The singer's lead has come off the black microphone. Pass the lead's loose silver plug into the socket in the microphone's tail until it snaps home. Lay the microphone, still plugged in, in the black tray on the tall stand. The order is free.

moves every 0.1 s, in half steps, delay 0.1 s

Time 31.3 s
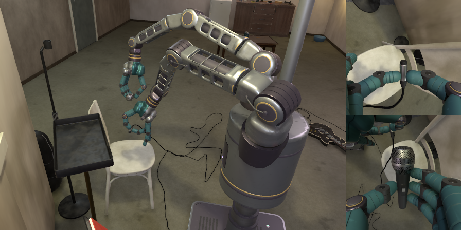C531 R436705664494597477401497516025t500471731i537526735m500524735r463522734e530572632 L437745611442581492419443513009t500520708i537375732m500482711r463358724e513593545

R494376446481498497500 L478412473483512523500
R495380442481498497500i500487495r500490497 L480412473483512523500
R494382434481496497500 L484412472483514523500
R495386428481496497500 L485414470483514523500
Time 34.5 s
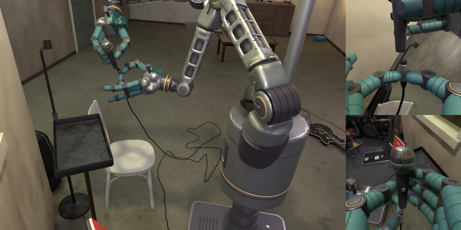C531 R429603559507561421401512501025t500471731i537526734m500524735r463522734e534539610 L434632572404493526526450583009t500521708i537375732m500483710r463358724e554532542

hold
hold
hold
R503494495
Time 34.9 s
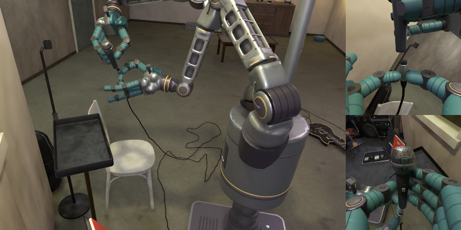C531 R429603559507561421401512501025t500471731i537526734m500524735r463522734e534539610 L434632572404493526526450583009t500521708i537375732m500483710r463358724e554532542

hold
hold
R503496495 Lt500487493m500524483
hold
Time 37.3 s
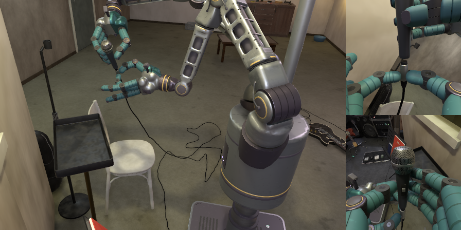C531 R429603559507562421401512501025t500471731i537526734m500524735r463522734e534539610 L432631568404495527526450583009t500521709i537375732m500483710r463358724e553530539

hold
hold
L501490496
L501486494502500500500
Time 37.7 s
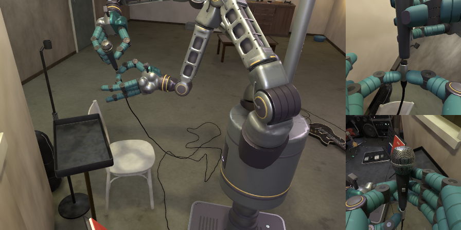C531 R429603559507562421401512501025t500471731i537526734m500524735r463522734e534539610 L432631568404495527526450583009t500521709i537375732m500483710r463358724e553530539

R506494497500504502500 L503482493502498498500
R506494497501508506500 L503484491499494496500
R508494499501514508500 L503482493499492496500
R510492499503518510500 L501482494499490496500
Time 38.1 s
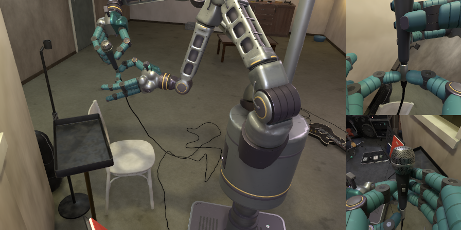C531 R429603558504562421401511503025t500471731i537526734m500524734r463522734e537537611 L432629568403496526524449583009t500521709i537375732m500483710r463358724e554527537

R508496499504522512500 L499482492499488494500
R510496499504524514500 L499482492497486492500
R510500500504526516500 L501484494497486492500
R510500502506526515500 L501484496499484492500
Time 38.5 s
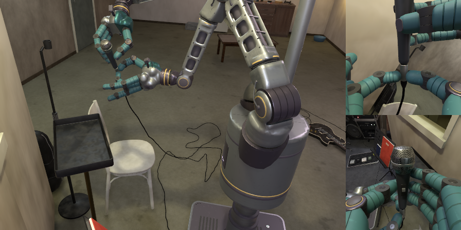C531 R429602558486562423402502519025t500471731i537526734m500524734r463522734e553523613 L432627567401501517514450585010t500521709i537375732m500483710r463358724e559523535

R510502500506526513500 L501484496499484492500
R510502500506524513500 L501484496499486492500
R510504500504524514500 L501486494497486492500
R510504500504526514500 L499486494497486492500
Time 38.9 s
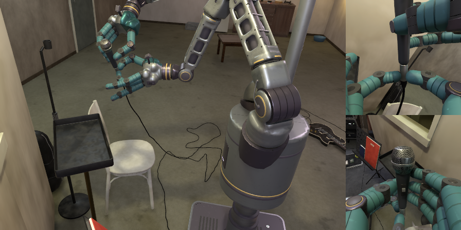C531 R430602558469562428406493534025t500471731i537526734m500524734r463522734e564516612 L432626567400506508504450587009t500521709i537375732m500483710r463358724e562521534

R508504501504526514500 L499486494499484492500
R510502500506524513500 L501484496499484492500
R510504500506524513500 L501486496499486492500
R508504501504522512500 L501486496497488492500
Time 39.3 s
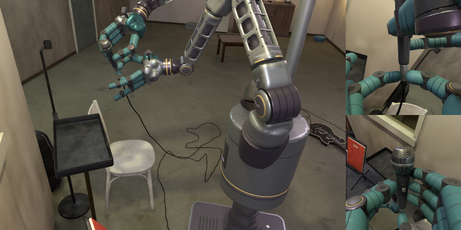C531 R430602558451560436415483549025t500471731i537526734m500524734r463522734e577509610 L431626566401511497492451587009t500521709i537375732m500483710r463358724e564520533

R506504501503514506500
hold
hold
hold
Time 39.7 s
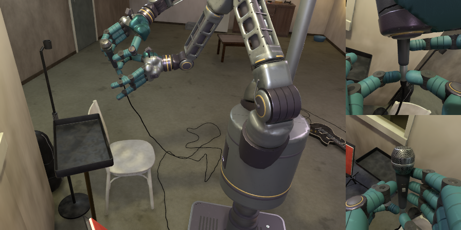C531 R431602558442558443421478557025t500471731i537526734m500524735r463522735e584506609 L432625566401515492486453587009t500520708i537375732m500482710r463358724e565519533

hold
hold
L500486490
L499486490500498500500
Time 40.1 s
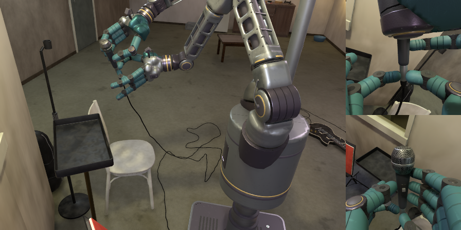C531 R430602558443559443421478557025t500471731i537526734m500524734r463522735e583506609 L432625567401515493486453587009t500520708i537375732m500482710r463358724e565519533

L499486490
hold
hold
L501492494
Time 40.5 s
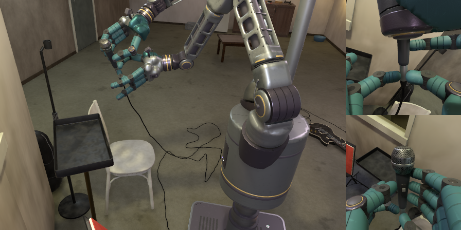C531 R430602558443559443421478557025t500471731i537526734m500524734r463522735e583506609 L432625566401515492486453587009t500520708i537375732m500482710r463358724e565519533

L501496496
L500498498
L500500498
L502502498
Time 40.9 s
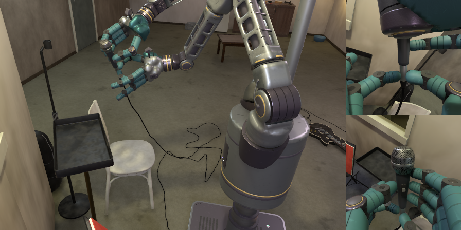C531 R431602558443559443421478557025t500471731i537526734m500524735r463522735e583506609 L432626567401515492486452587009t500520708i537375732m500482710r463358724e565519533

L504504499
hold
hold
hold
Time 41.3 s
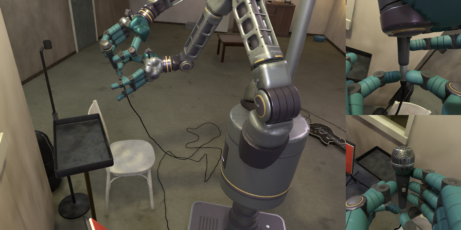C531 R431603559443559443421478557025t500471731i537526734m500524735r463522735e583506609 L432627567401515492486453587009t500520708i537375732m500482710r463358724e565520535

hold
hold
L502498498
hold
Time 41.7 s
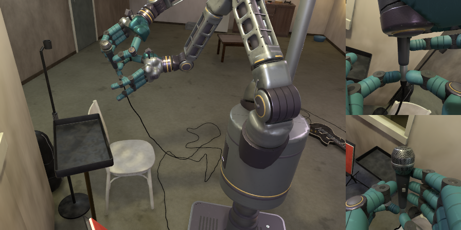C531 R431603558443559443421478557025t500471731i537526734m500524735r463522735e583506609 L432627567401515492486453587009t500520708i537375732m500482710r463358724e565520534

hold
L504498497
hold
hold
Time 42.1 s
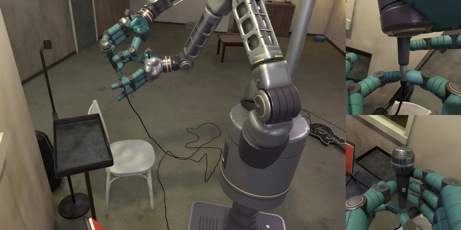C531 R431603559443559443421478557025t500471731i537526734m500524735r463522735e583506609 L432627567401515492486453587009t500520708i537375732m500482710r463358724e565520535

L503496495
L501494494t500491496m500519488
Lt500497498m500507496
L501494496500500500500t500501500m500499500
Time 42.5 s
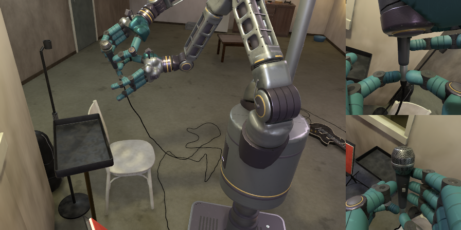C531 R431603558443559443421478557025t500471731i537526734m500524735r463522735e583506609 L432627567401515492486453587009t500520708i537375732m500482710r463358724e565520534

Lt500502500
Lt500502500m500497500
R504494497500500502500t500521492i500488496m500486494r500489495 Lt500503500m500497500
Lt500506500i500493497m500494500r500496497
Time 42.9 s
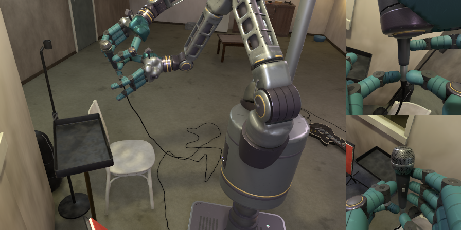C531 R430603558443559443421478557025t500471731i537526734m500524734r463522735e583506609 L432627567401515492486453587013t500522708i537375732m500481710r463358724e565520534

Lt500511500i500477488m500489500r500490493
Lt500512500i500473485m500488500r500490492
Li500476484r500488491
Li500483487m500496500r500488490
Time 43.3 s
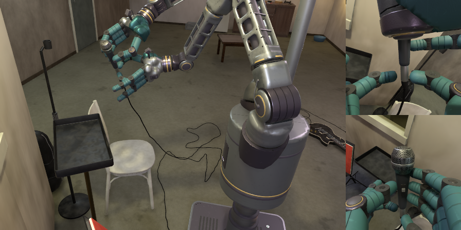C531 R431603558442559443421477557025t500471731i537526734m500524734r463521734e583506609 L432627567401515492486453587035t500533708i537352719m500469710r463349718e565520534

Li500488490r500489491
hold
Li500496497r500494495
L503496495r500497497
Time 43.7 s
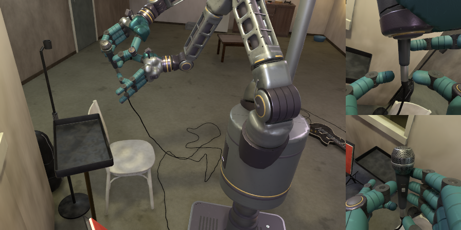C531 R431603558442559443421477557025t500471731i537526734m500524734r463521734e583506609 L432627567401515492486453587040t500536708i537337708m500467710r463338709e565520534

L510496499t500499500
L520498501
L537500505
L552504508
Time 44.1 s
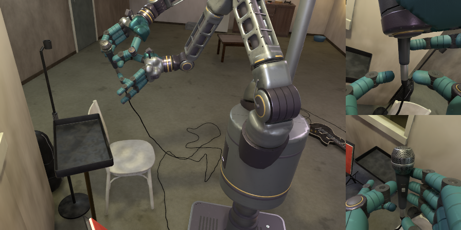C531 R430603558442559443421477557025t500471731i537526734m500524734r463521734e583506609 L433627567401515492486453587040t500536708i537336707m500467710r463336707e565520534

L565508514
L569514518
L559516517
L543514514
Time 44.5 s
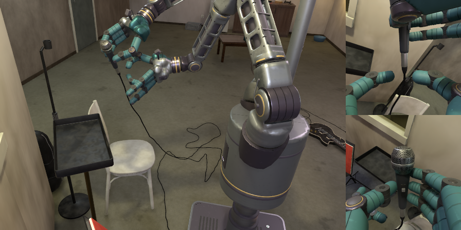C531 R431603558442559443421477557025t500471731i537526734m500524734r463521734e583506609 L446629571401515493486453587040t500535708i537336707m500467710r463336707e573520537

L521506505
R501496496
hold
hold
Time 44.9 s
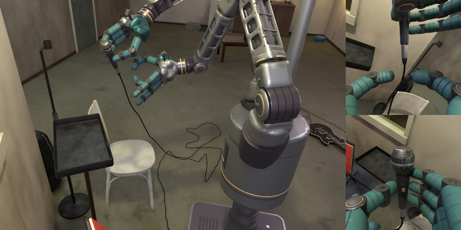C531 R430603558442559443421477557025t500471731i537526734m500524734r463521734e583506609 L450631572401515492486453587040t500535708i537336707m500467710r463336707e574521539

hold
L509494482504496497500
L515492465509488493500
R498492488 L526488433518478487500
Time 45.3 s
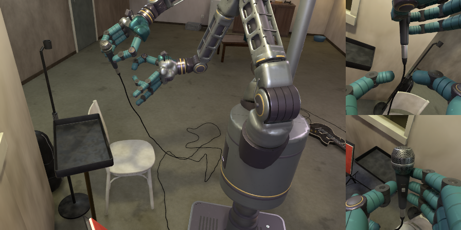C531 R430603559442559443421477557025t500471731i537526734m500524734r463521734e583506609 L450631571402516491485452587040t500535708i537336707m500467710r463336707e574520538

R493488479500502500500 L535484408526470482500
R484482464502504500500m500487495r500490497 L540482389531466479500
R479478453502504500500 L541480381533462477500
R475474443504504499500 L540482379533460475500
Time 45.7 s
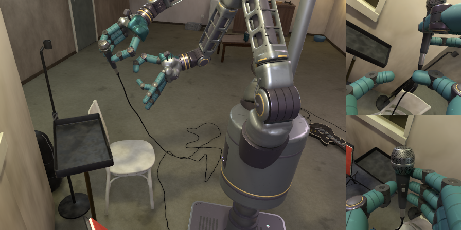C531 R428602554442559444422478558025t500471731i537526734m500524734r463522734e581505607 L457629552408531476462441571040t500535708i537336707m500467710r463336706e573507519

R473474441504504499500 L541482381533458475500
R471470440504506499500 L539482381533458475500
R471474442 L540482379531458475500
R471472440502506500500 L540482377531458475500e493464372
